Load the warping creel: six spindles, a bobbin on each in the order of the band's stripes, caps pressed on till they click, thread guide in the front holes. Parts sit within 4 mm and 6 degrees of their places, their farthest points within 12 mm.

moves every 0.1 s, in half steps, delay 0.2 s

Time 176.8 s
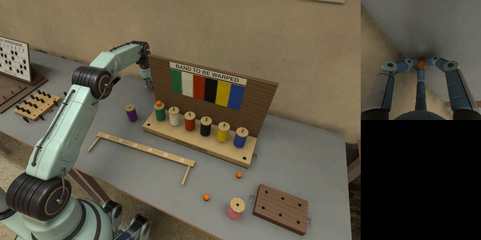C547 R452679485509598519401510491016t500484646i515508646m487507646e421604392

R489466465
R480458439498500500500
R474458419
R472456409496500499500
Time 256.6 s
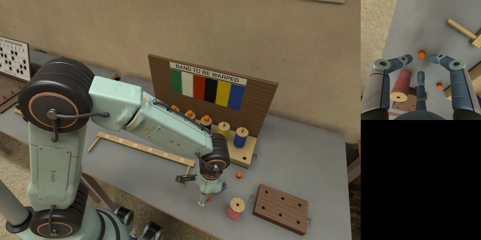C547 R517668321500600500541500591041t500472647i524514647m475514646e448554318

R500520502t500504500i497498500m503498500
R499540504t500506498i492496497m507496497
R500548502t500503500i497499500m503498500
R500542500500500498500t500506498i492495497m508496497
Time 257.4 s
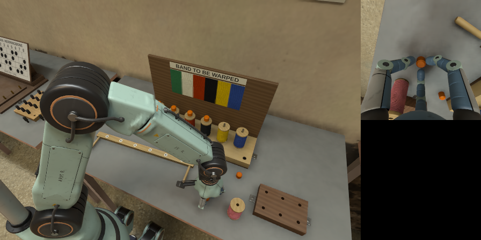C547 R517680322501600500541500591030t500476646i519511646m480512645e454557320

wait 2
Rt500505500i496498500m503498500
hold
R498500500t500505500m504498500
Rt500505500i496498500m504498500
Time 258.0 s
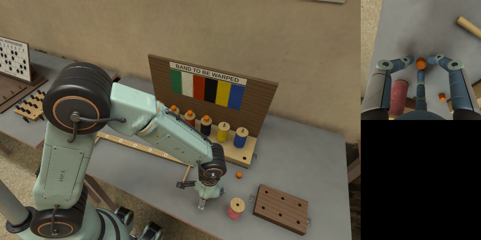C547 R517680322501600500541500591028t500479647i519511646m480511646e455557320

Rt500505500i496498500
Rt500505500i496498500m504498500
Rt500505500i496498500m504498500
Rt500503498i497498498m504498498
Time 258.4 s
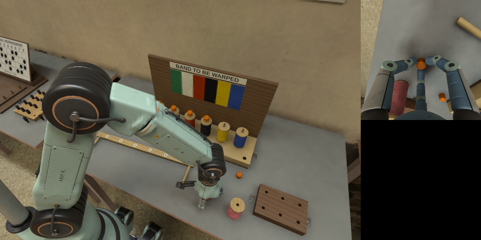C547 R516680322501600500541500591020t500484647i516509647m483510646e454557320

Rt500508495i490494494m510494494
Rt500513493i484490490m516490490
R501498504t500513493i483490490m516490490
R507478518
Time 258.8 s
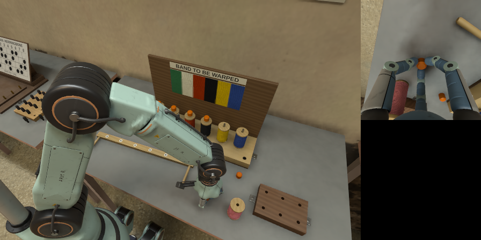C547 R516680322501600500541500591017t500485646i514509646m485509646e454557320

R513458535
R523446560m516491491
R529444577
R535440587
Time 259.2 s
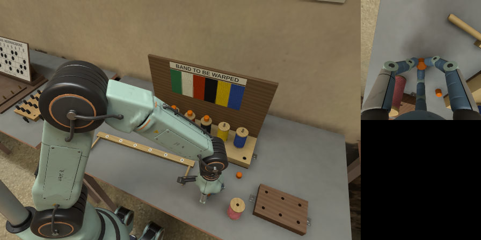C547 R518674327501600500541500591016t500486646i514508646m485509646e452556321

R535440587
R536440585
R538440585
R539442588
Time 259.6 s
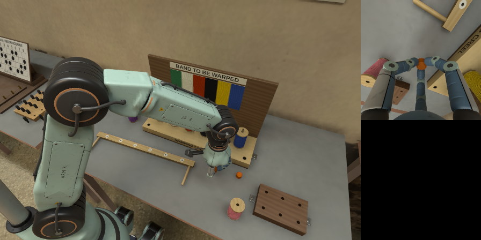C547 R526661346501600499541500591016t500486646i514508646m485509646e453558326

R537446587
R537448589
R535454587
R532466576
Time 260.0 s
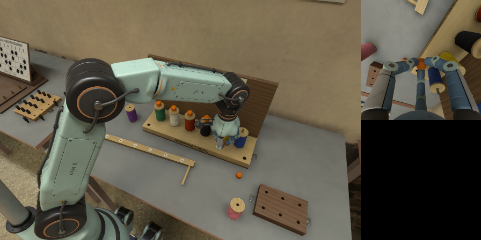C547 R534648365500600499541500591016t500486646i514508646m485509646e459564332

R525476560
R514488533
hold
hold
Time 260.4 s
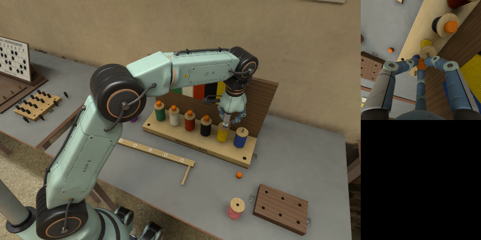C547 R540641380500600500541500591016t500486646i514508646m485509646e465571338

hold
R491500502502500502500
R484502507503500505500
R484504507
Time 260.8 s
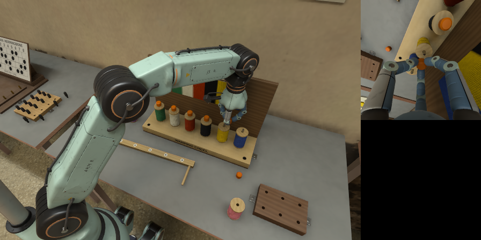C547 R539641380500600500541500591016t500486646i514508646m485509646e465571338

R489508504
R494510501
R498512502
R500512502
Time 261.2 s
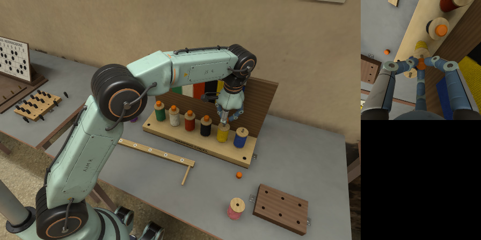C547 R537642381499600501541499591016t500486646i514508646m485509646e464570338

R500512500
R500510500
R500510500
hold
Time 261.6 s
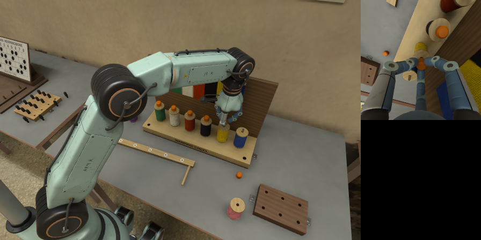C547 R537645381499600501541499591016t500486646i514508646m485509646e464570338

hold
hold
R500508500
R500514500
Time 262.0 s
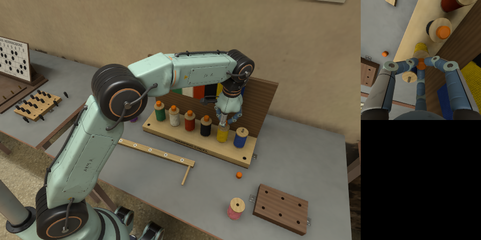C547 R537646381499600501541499591016t500486646i514508646m485509646e464570338

R500512500
hold
hold
R500500500t500506497i491495496m508495496
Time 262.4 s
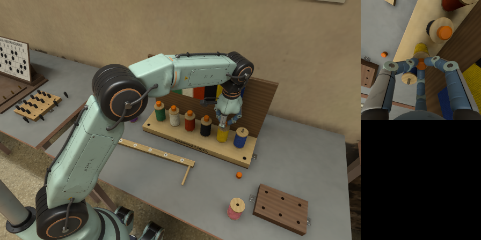C547 R537647381499600501541499591016t500486646i514508646m485509645e464570338

R500496500t500501500i499500500m501500500
R500484500t500498500i502501500m498501500
R502472500498500498500t500496500i504502500m497502500
R502466502t500491500i506503500m494504500
R500468502t500491500i507504500m493504500
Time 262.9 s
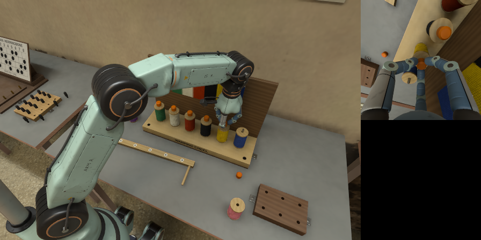C547 R537645381499600501541499591020t500484646i516509646m483510646e464570338

Ri504502500m496502500
R500494500
hold
hold
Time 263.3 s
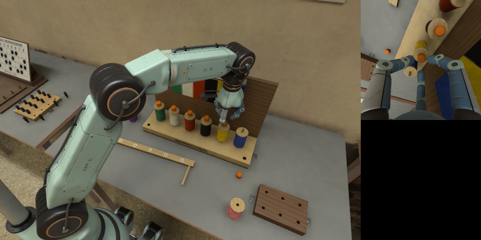C547 R537640381500600501541500591035t500475646i522513646m478513646e463569338

R500502502t500504501i496498501m503498501
R501504504
R502506502t500505500i496498500
R500506500t500506500i495497500m504497500
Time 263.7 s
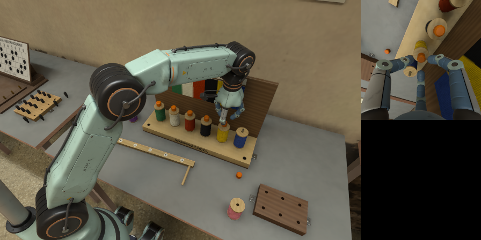C547 R537640382500600501541500591030t500477647i520511647m479512647e463570338

R500504500t500506500i495497500m505497500
R500504500t500505500i495497500m505497500
R500506500t500506500i495497500m505497500
R500506500t500506500i495497500m505497500
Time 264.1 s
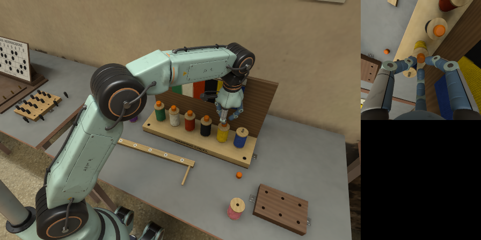C547 R537641382500600501541500591018t500484647i515508647m484509647e464570338

R500504500t500506500i495497500m505497500
R500506500498500500500t500506500i494497500m505497500
R500514500t500506499i494497499m505497499
R500522500t500505499i494497499m505497499
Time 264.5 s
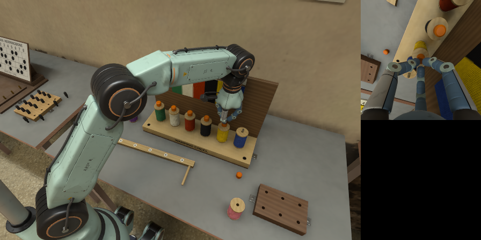C547 R537642382500600500541500591005t500491647i509505647m489506647e464570338

R500524500i496497499m505497499
R500532500t500506497i491494495m509495496
Ri489494493m510494494
R502530502t500506497
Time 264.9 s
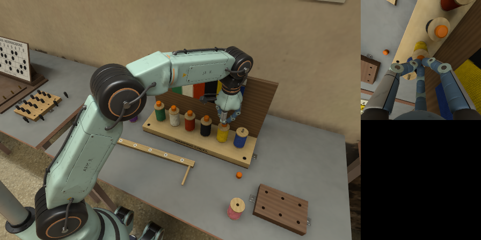C547 R537644382501600500541500591005t500493646i509506649m489507649e464570338

hold
hold
R504514503t500505498i490493494m510493494
R504502503t500499500i496496496m505497496
R504500503t500487501i507503498m495503498
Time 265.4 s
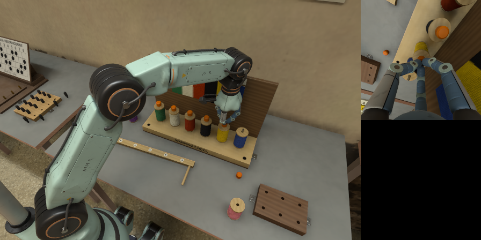C547 R537644382500600500541500591005t500493646i509506648m488507648e464570339

R502498498t500483500i514508499m487507499
R505482487t500483500i516510500m485508500
R510468473t500485500m489506501
R519478445t500493500m495503500
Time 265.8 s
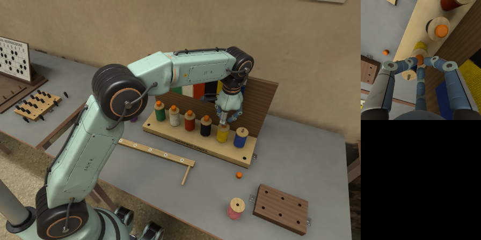C547 R538643381500600500541500591029t500478646i519511647m480512646e464570338

R529500420i502501500
R530530412
R525554419
R520572433
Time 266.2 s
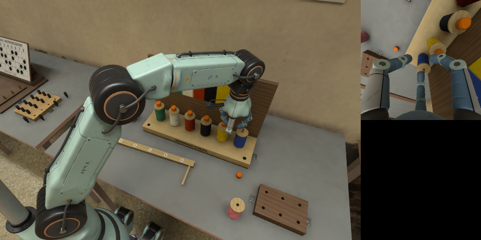C547 R543643366500600500541500591042t500471646i525514646m475514647e465568332

R518580440
R518580440
R519572438
R517558444
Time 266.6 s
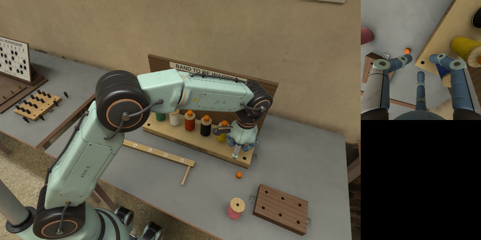C547 R547659352500600500541500591042t500471646i525514646m475514647e469569329

R515540458500500498500
R507522477
hold
R500500500
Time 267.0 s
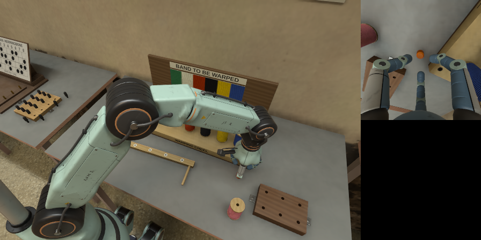C547 R550668343500600500541500591042t500471646i525514646m475514647e473571326

hold
R500504500t500505500i497498500m504498500
R500520502t500506498i492496497m508495497
R500536502t500504500i497498500m503498500
